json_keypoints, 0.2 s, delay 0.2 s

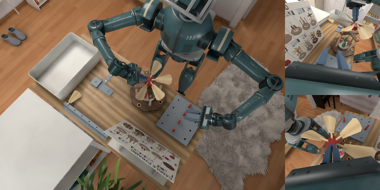R 383 -69 1087, -39 56 -73, 83 56 -1, 5. L 454 228 1069, 14 -87 -47, -99 -17 1, 29. Base. Camera 801 152 2078, -31 -17 -94, -48 88 -1
{"right": {"points": [430.3, -136.7, 1174.4, 372.9, -76.2, 1087.2, 393.3, -62.2, 1086.9]}, "left": {"points": [436.4, 332.2, 1126.2, 429.6, 223.9, 1069.4, 477.8, 232.1, 1069.1]}, "base": [0.0, 0.0, 0.000]}

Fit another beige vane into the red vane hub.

{"right": {"points": [451.3, -116.0, 1172.4, 381.1, -71.4, 1085.3, 394.0, -56.1, 1085.1]}, "left": {"points": [436.6, 332.0, 1126.1, 429.8, 223.8, 1069.3, 478.0, 231.9, 1069.0]}, "base": [-0.1, -0.1, 0.000]}
